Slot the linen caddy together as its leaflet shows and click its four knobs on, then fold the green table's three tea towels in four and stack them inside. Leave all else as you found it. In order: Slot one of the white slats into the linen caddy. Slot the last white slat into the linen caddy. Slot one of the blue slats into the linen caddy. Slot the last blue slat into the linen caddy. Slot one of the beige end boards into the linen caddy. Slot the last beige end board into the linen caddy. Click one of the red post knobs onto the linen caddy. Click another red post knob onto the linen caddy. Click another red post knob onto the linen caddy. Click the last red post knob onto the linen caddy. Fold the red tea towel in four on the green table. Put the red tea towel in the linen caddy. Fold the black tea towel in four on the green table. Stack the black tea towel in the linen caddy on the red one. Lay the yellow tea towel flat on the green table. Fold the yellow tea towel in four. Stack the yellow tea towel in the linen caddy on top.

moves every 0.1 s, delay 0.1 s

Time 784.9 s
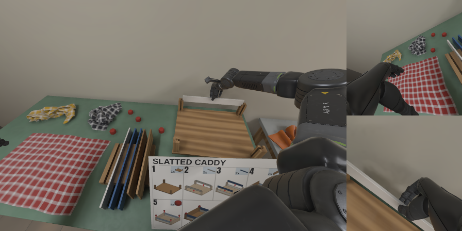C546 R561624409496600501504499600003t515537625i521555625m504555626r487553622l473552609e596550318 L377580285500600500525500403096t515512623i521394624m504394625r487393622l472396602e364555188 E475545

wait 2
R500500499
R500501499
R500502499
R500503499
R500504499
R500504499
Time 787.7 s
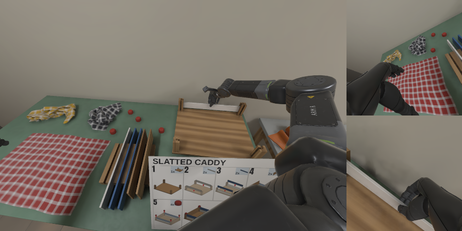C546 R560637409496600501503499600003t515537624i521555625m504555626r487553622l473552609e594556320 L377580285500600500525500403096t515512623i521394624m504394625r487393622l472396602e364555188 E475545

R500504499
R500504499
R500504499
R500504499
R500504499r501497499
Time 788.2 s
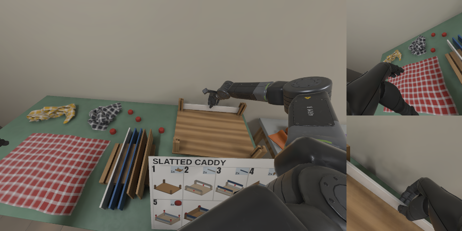C546 R560640409495600501503499600003t515537624i521555625m504555626r487553622l473552609e593557321 L377580285500600500525500403096t515512623i521394624m504394625r487393622l472396602e364555188 E475545

R500504499
R500504499
R500504499
R500504499
R500504499
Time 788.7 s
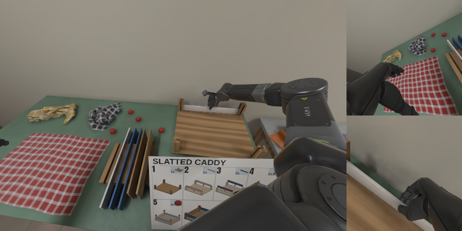C546 R561643409496600501503499600003t515537624i521555625m504555626r488553622l473552609e592558321 L377580285500600500525500403096t515512623i521394624m504394625r487393622l472396602e364555188 E475545

R500505499t503517494
R500498499
R500498499
hold
hold
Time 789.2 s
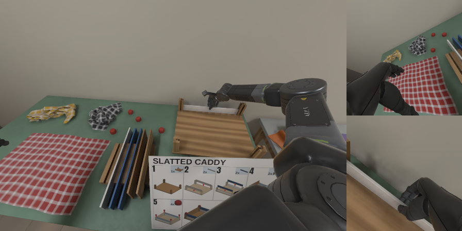C546 R561643409496600501503499600003t515537624i521555625m504555626r488553622l473552609e592559321 L377580285500600500525500403096t515512623i521394624m504394625r487393622l472396602e364555188 E475545

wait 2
Rt502511497i499493498m500499500r500498499
Rt500502500i500499500m500499500r500499500
Rt500499500i500501500m500501500r500501500l500501500
Rt500499500i500502500m500502500r500502500l500502500
Rt500498499i500502499m500503499r500503500l500503500
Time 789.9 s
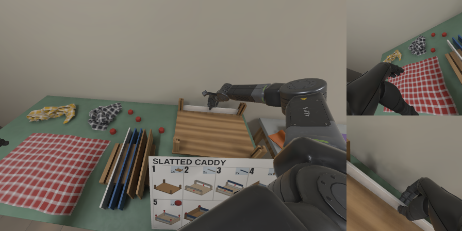C546 R560644409495600501503499600006t515535625i521557626m504556626r487554622l473552609e592559321 L377580285500600500525500403096t515512623i521394624m504394625r487393622l472396602e364555188 E475545

Ri500502500m500503500r500503500l500503500
Rt500496500i500504500m500505500r500508500l500506500
Rt500497500l500506500
Rt500498500r500505500l500507500
Rl500506500
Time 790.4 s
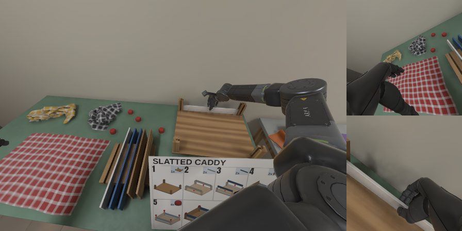C546 R560644409496600501503499600015t515531624i521561625m504561626r487562622l473560609e592559321 L377580285500600500525500403096t515512623i521394624m504394625r487393622l472396602e364555188 E475545

hold
hold
R500492499
R500483499
R499472499500499500500
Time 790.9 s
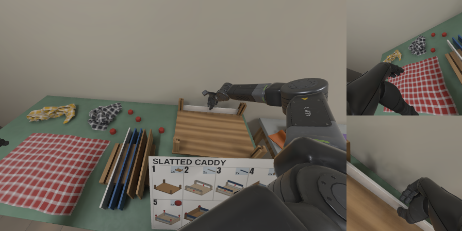C546 R560643409496600501503499600015t515531624i521561625m504562626r487563622l473565609e593558321 L377580285500600500525500403096t515512623i521394624m504394625r487393622l472396602e364555188 E475545

R496466497500497500500
R486465493500494499500
R475467488500491498500
R468472484499491497500e502487497
R465477482499491498500e499488500
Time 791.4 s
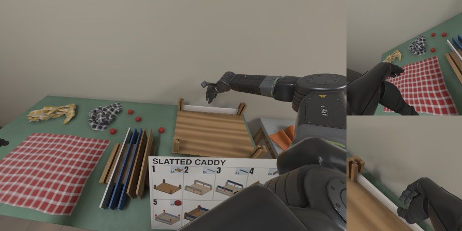C546 R555627406497600501496499600015t515531624i521562625m504562626r487563622l473565609e597553318 L377580285500600500525500403096t515512623i521394624m504394625r487393622l472396602e364555188 E475545

R461482480500490498500e497492502
R461487480500488499500e496495503
R460489480500487500500e494494504
R461491480499487500500
R460492479499487500500
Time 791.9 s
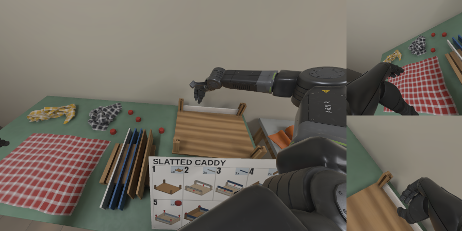C546 R533618396500600501474499596015t515531624i521562625m504562626r487563622l473565609e595549319 L377580285500600500525500403096t515512623i521394624m504394625r487393622l472396602e364555188 E475545

R459491480500487500500
R459493479500488500500
R459493479500488500500e485494509
R460494479500488501500e484493509
R461494479500488501500
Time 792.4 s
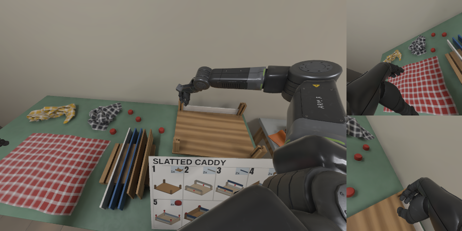C546 R511614385500600500453500588015t515531624i521562625m504562626r487563622l473565609e589547323 L377580285500600500525500403096t515512623i521394624m504394625r487393622l472396602e364555188 E475545

R460495478500487500500
R461496478500487500500
R461497477500488500500
R462497476500488501500e478495509
R463498475500487500500
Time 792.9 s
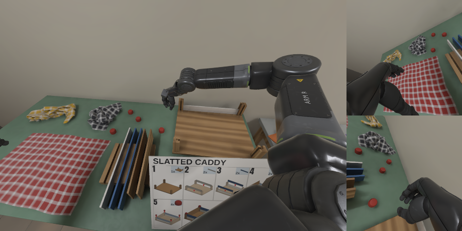C546 R492613375500600500436500577015t515531624i521562625m504562626r487563622l473565609e580545328 L377580285500600500525500403096t515512623i521394624m504394625r487393622l472396602e364555188 E475545

R463498474500487500500
R463499473500487501500
R464500473500487501500
R464500473500488500500e472499507
R465501473500489500500e471497506
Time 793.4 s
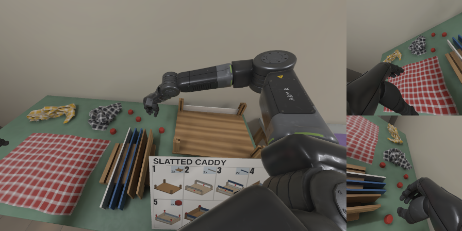C546 R472613362500600500419500559015t515531624i521562625m504562626r487563622l473565609e567544333 L377580285500600500525500403096t515512623i521394624m504394625r487393622l472396602e364555188 E475545

R465502472500489500500e470498505
R466503471500488500500e470500504
R466504471500488501500
R467504471500488501500
R468505470500488500500
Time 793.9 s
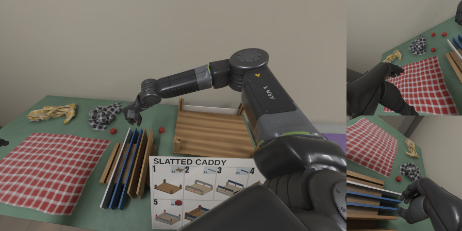C546 R451615346500600500408500539015t515531624i521562625m504562626r487563622l473565609e551544335 L377580285500600500525500403096t515512623i521394624m504394625r487393622l472396602e365555188 E475545

R469506468500487500500e470505500
R472508466500485501500e472506499
R476510466500485501500e474507498
R482517466500487500500e477512498
R488522470500491500500e482513498
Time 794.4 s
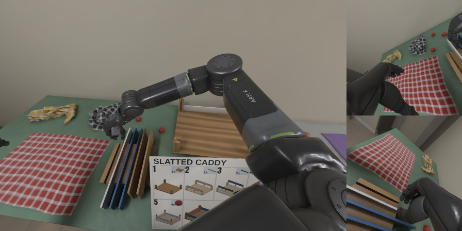C546 R437619331500600500401500516015t515531624i521562625m504562626r487563622l473565609e536547335 L377580285500600500525500403096t515512623i521394624m504394625r487393622l472396602e365556188 E475545

R493528475500494501500e484517498
R497530482500497501500e489520498
R499524488e491518498
R500518491500499500500e493512498 Le500499499
R501509495
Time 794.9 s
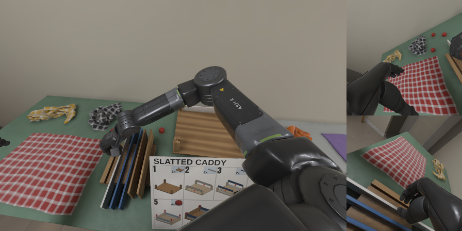C546 R432634319500600500400500506015t515531624i521562625m504562626r487563622l473565609e529557335 L378581285500600500525500403096t515512623i521394624m504394625r487393622l472396602e365556189 E475545

hold
R501498500
R501499500
hold
R501501500
R502503500
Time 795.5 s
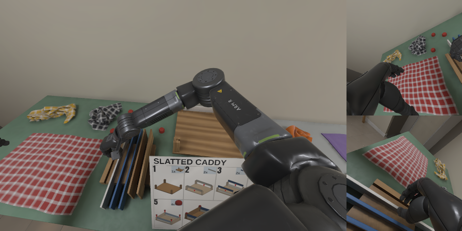C546 R432636318500600500400500506015t515531624i521562625m504562626r487563622l473565609e528558334 L378580285500600500525500403096t515512623i521394624m504394625r487393622l472396602e365556189 E475545

R502505499
R502505500
R501505500
R501505500
R501505499
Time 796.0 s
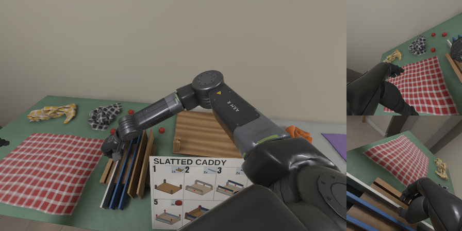C546 R432638318500600500400500506015t515531624i521562625m504562626r487563622l473565609e528560334 L378580285500600500525500403096t515512623i521394624m504394625r487393622l472396602e365556189 E475545

R502505499
R502505499
R501505500
R501504500
R501504499
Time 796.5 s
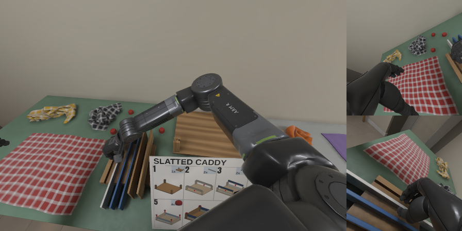C546 R432642318500600500400500506015t515531624i521562625m504562626r487563622l473565609e527562334 L378580285500600500525500403096t515512623i521394624m504394625r487393622l472396602e365556189 E475545

R502505499
R502505500
R501505500
R501505500
hold
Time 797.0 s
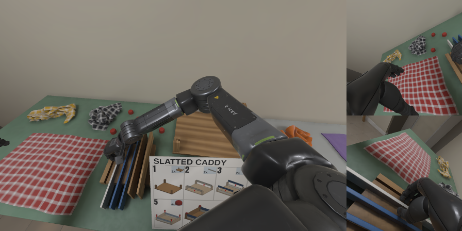C546 R432645319500600500400500506015t515531624i521562625m504562626r487563622l473565609e527564334 L378580285500600500525500403096t515512623i521394624m504394625r487393622l472396602e365556189 E475545

R502501500
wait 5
R502499500
hold
hold
Ri500499500m500499500r500499500
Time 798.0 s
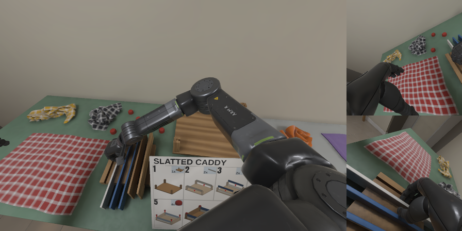C546 R433646319500600500400500506015t515531624i521562625m504562626r487563622l473565609e527565333 L378580285500600500525500403096t515512623i521394624m504394625r487393622l472396602e365556189 E475545

Rt500505500i500495500m500494500r500494500l500495500
hold
Ri500494500m500494500r500494500l500495500
Rt500504500i500494500m500499499r500494500l500495500
Rt500501500i500499500m500498499r500493499l500494500
Rt501506498i500496498m500497498r500497499l500494500
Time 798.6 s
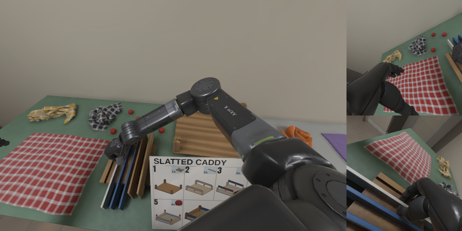C546 R433646319500600500400500506006t515536625i521556626m504557626r487556623l472558609e527565333 L378580285500600500525500403096t515512623i521394624m504394625r487393622l472396602e365556189 E475545

Rt501513495i499494496m500495498r501496498
Rt502518493i499491496m500495498r501495498
Rt502516494r501496498
Rl500499500
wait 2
R502493499
R502486499
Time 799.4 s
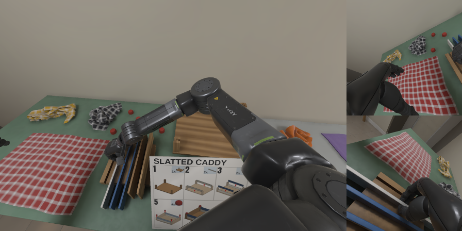C546 R433646319500600500400500506003t515537624i521555625m504556625r487556622l472552609e527565333 L378580285500600500525500403096t515512623i521394624m504394625r487393622l472396602e365556189 E475545

R502478499e501484502
R501473499e502482502
R501469501499501500500e504479502
R501466505e505477502
R502467510e506477501
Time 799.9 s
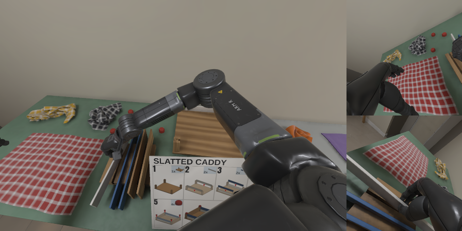C546 R433635319500600500400500506003t516538624i521556625m504555625r488553621l472552609e529557334 L378580285500600500525500403096t515512623i521394624m504394625r487393622l472396602e365556189 E475545

R503469515e508480501
R505472520500498500500t500515495r500499500
R508476523500496500500
R512481524500495500500
R516484526500495500500
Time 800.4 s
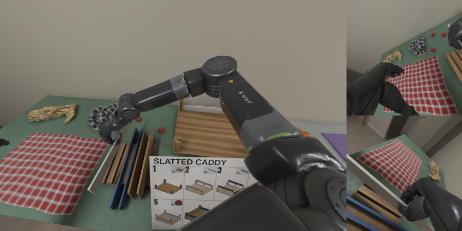C546 R434621326500600500400500505003t516538624i521556625m504555625r487553622l472552609e534549335 L378580285500600500525500403096t515512623i521394624m504394625r487393622l472396602e365556189 E475545

R519487526500495500500
R521489525500495500500
R523490524500495500500
R524490524500495501500e519504501
R526492522500495501500t499515494i500490496r500498499e521503500
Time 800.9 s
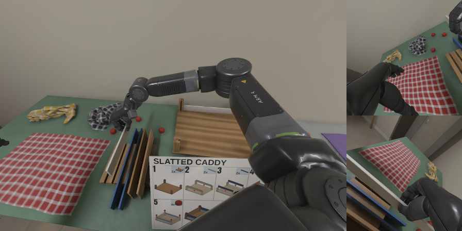C546 R444614340500600499400500494003t516538624i521556625m504555625r487554622l472552609e544551336 L377580285500600500525500403096t515512623i521394624m504394625r487393622l472396602e365556188 E475545

R527494520500494500500
R528496516500491499500
R529496513500489500500
R531497511500487500500
R532498510500486500500
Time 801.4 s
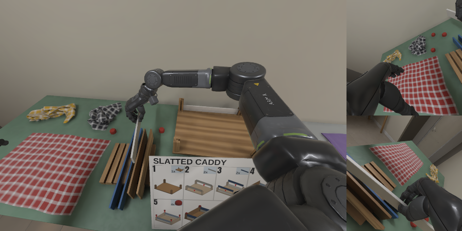C546 R456611350500600499402500483003t516538624i521556625m504555625r487553622l472552609e555554336 L377580285500600500525500403096t515512623i521394624m504394625r487393622l472396602e364556188 E475545

R533498509500487500500e518502497
R534498508500487500500
R534497506500487500500
R534498505500487500500
R534499504500488500500
